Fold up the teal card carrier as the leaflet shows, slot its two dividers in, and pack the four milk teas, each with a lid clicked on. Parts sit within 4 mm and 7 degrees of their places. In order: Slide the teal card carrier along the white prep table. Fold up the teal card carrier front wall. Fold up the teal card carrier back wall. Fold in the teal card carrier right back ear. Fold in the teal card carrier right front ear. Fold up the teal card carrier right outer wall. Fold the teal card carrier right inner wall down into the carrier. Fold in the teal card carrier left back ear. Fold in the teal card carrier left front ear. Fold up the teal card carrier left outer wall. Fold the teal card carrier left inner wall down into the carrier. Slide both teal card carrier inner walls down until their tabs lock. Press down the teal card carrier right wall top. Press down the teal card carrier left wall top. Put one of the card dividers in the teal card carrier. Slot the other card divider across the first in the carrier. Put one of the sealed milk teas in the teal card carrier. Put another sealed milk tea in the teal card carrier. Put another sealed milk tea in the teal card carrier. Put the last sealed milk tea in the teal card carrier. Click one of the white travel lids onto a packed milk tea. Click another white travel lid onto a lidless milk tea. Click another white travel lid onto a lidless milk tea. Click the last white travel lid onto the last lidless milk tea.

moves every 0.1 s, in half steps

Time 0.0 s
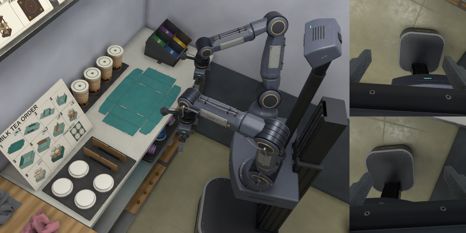C551 R561829567500600500518500598110e633744580 L540812475500600500519500598110e604743431

R502498500 L502498500
B505501494
B516504480
B531507461
B543510446
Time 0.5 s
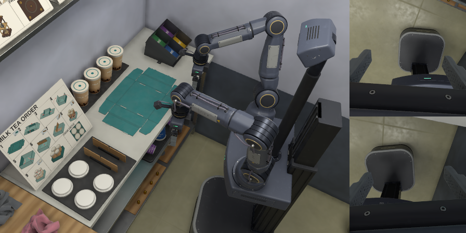C551 R559829572500600500524500597110e631744581 L533812481500600500524500597110e594743434

B548510440
L500500500 B548510440
B540509449
B527506465
hold
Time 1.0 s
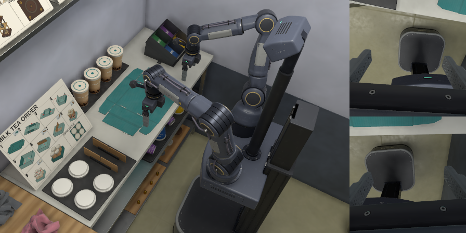C551 R551829588500600500542500591110e625744583 L508812504501600500542500591110e561743445

hold
hold
hold
hold
hold
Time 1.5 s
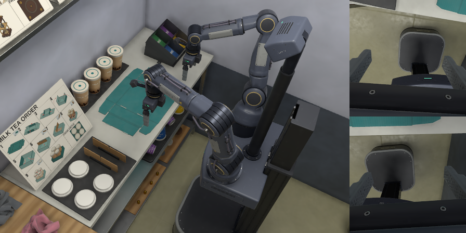C551 R551829588500600500542500591110e625744583 L508812504500600500542500591110e561743446

hold
R500502500500498500460 L503500501500502500500
R480516504498486505460 L507514512501510502500
R459532508497472511460 L511528524503518505500
R449542511496464514460 L515538533504524507500
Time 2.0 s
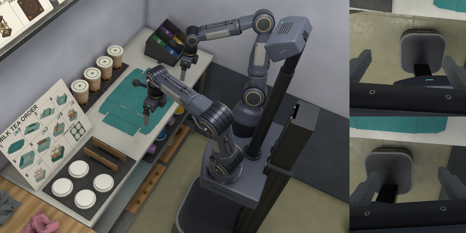C551 R546834589496600498530503595084e622745584 L510816507498600501549500587110e560743446

R447544511496462514460 L518540533504526507500
R448544512496462514467 L519540535503528505500
R447542511496462514500 L516540534503528505500
R447542511496462514500 L516540534504528507500
R445544511497462515500 L517540536504528507500
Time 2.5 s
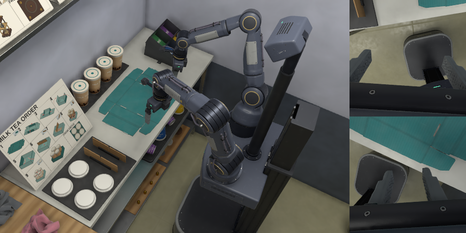C551 R532845593487599491495509600044e610750591 L514827516493600505569501572110e557744450

R449542511497464515500 L516538534504526507500
R448542510494462514500 L518540533503526505500
R448542510494462514500 L518538533504526507500
R447544511496462514500 L517540536504528507500
R448542510496464514500 L517540536506526506500
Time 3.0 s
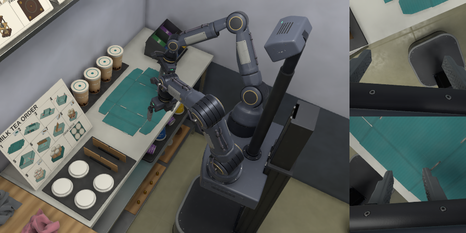C551 R518857596480596481461510592044e599759600 L518837525489599509584504554110e554745455

R446542509497462515500 L517540536505526504500
R448544510497462515500 L518540533503528505500
R451542510496462514500 L516538534504528507500
R451542510496462514500 L518540533504526507500
R452542508496464514500 L516540534504526507500
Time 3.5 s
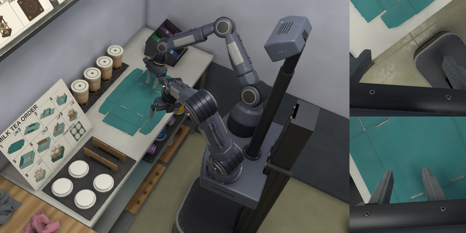C551 R506867598477593471434507575044e588775610 L521847534488598515594507534110e549747462

R457544505496464514500 L517540536504528507500
R464548501496466514500 L519540535503528505500
R472562495496468514500 L518540533503526505500
R480574488497472511500 L518540533504526507500
R489566488498480508500 L516540534506526506500
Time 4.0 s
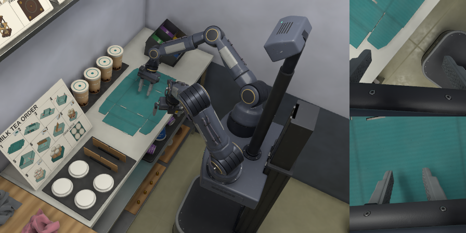C551 R497882598477589460415502552044e580794616 L526858543486597520599512511110e544750472

R495544491500490504500 L518538533506526506500
R500528496501496502500 L518538533504528507500
R504524495 L519540535504528507500
R518514491 L516540534503526505500
R533510482 L515540533503526505500
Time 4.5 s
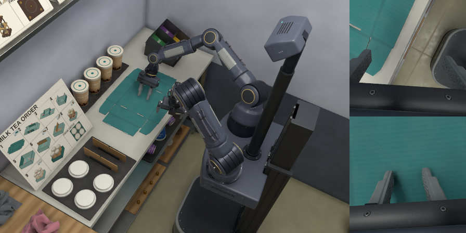C551 R496889597477588459412500548043e578799617 L530868552487596526598517488110e541755483

R548510474 L514542531504526507500
R553512472 L513544529506524506500
R553512472 L509546525505520504500
R552512470 L505548522502518504500
R552512470 L503552519502516504500
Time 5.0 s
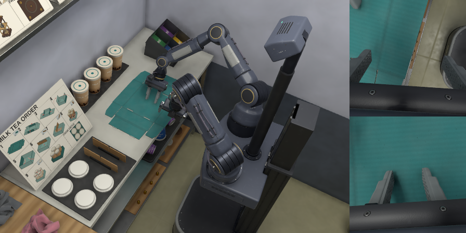C551 R507889591477588459412499548043e585792619 L532881560489594531592522469110e539761496

R547512473 L502550517502514504500
R535516481 L500548513502512504500
R519518490 L499540512502512504500
L500522504
L500506500
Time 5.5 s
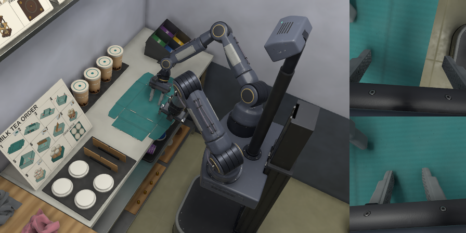C551 R512889588477588459412499548043e587790619 L532892564490594534588524459110e540768506

hold
hold
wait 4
L472498508500504500500
L448496517500506500500
L452490512500504500500
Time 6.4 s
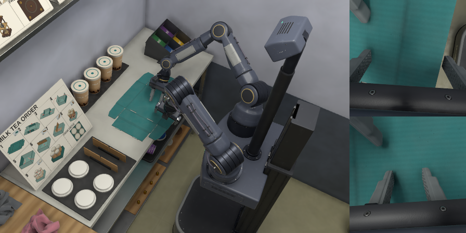C551 R512889588477588459412499548043e588790619 L527891566490594534587524458110e533771502

L484482504
L494470501
L490464503
L485460506
L481460510503500501500
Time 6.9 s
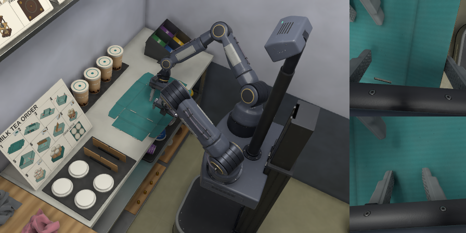C551 R512889588477588459412499548043e588790619 L524885567491594534587524456110e529771496

L475462513
L472466515
L464478517
L459492520
L456502524
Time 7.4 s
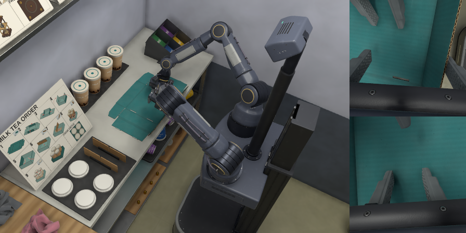C551 R512889588477588459412499548043e587790619 L518878570492594534587523456110e524773491

L456508524
L461508521
L463504520
L467506518
L475508513501500502500
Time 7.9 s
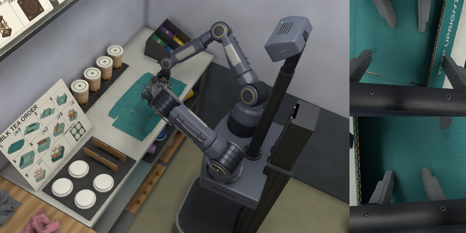C551 R512889588477588459412499548043e588790619 L509880576493594534587522456110e520779492

L509508495497502495500
L544512476492504486460
L574524460487508480460
L580532459485508476460
L562534467487506480500
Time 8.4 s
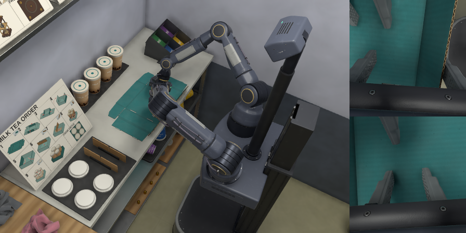C551 R512889588477588459412499548043e588790619 L520885570506596526587507451095e518782491

L535528481492504486460e483530498
L515518490497502495460
L505506497499500498460
L500500500500500500460
L500500500500500500463
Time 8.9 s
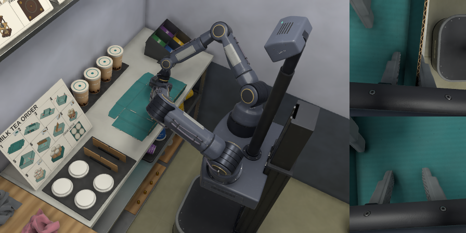C551 R512889588477588459412499548043e588790619 L525889567513597522586500450016e516786491

hold
hold
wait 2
R495492503
R479470511501500497527 L505498497
R459458513507500492500 L521500489
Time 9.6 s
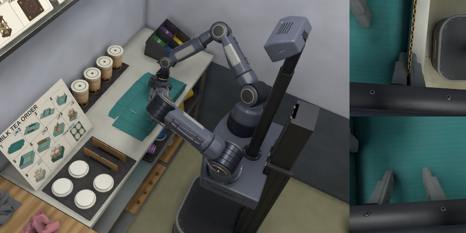C551 R510887590478588459412500548044e587789618 L525889567512597522586500450003e516785491

R454464507516498483500 L541500478500498500500
R445478500523496474500 L553500472
R442488497525496471500 L556500470499498498500
R441496495526496468500 L557500471499498498500
R451500497527496470500 L550500475499496498500
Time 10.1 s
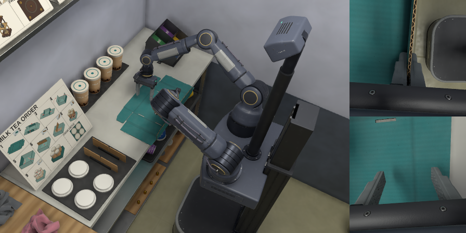C551 R496882591500597474412512546070e568791603 L537889561512597523587501451003e521778492

R466512496525496471500 L533506485
R481526494524496473500 L514510492
R498532492516498483500 L503512496
R511524492
R520512491502500499500
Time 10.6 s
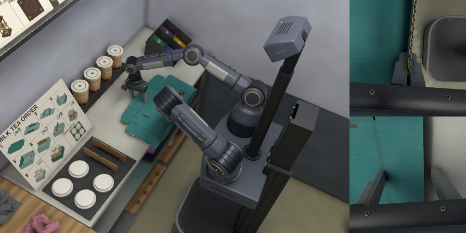C551 R492887589518598490414521547070e555801590 L541890559512597522588500452003e522777493

R522504490
R518502491
R509500495502500504500 L500500500
R505504497508500514500 L500496500
R504506498515500528500 L498490501
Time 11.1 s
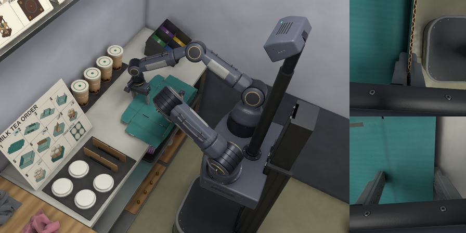C551 R495889588514599493413516547071e557796591 L541890559513597522588499452003e522777493

R505504497519500535500 L498490501
R504500495520500537500
R506496494519500535500
R508490494516500530500
R513478491505498513500
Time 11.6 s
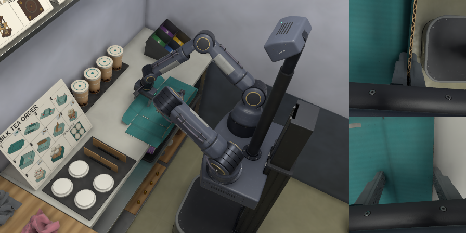C551 R495888588485598509414482548071e565780589 L542889559513597522588499452003e522777492

R520470487495498491500
R527466483488500477500
R534468479484500470500 L491496505504500503500
R540476476483500468500 L491496505
R545486474484498470500
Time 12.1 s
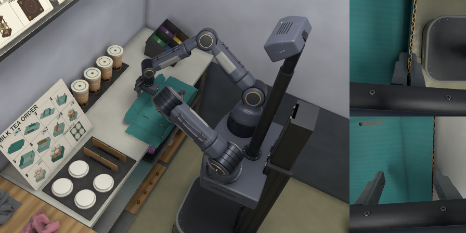C551 R501880585500600500412500548071e567779591 L542889559513597522588499452003e522776492

R547496473489500479500
R547502473e510494510
R543504475
R541506478
R539510479
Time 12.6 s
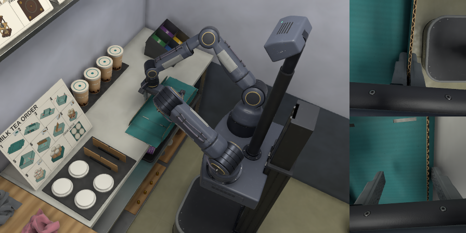C551 R511880580508600496413509548071e569777593 L541889559513597522588500452003e522776493

R533512482
R522508486
R513504491
R506500494
hold
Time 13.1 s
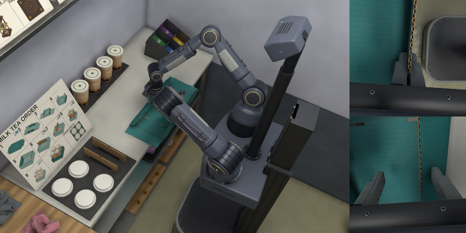C551 R515882578508600496413509548071e571775593 L541889559513597522588499452003e522776493

R503496496
R494474501496508497500
R485452510494518497460
R481446533492528498460
R482456555491532496460
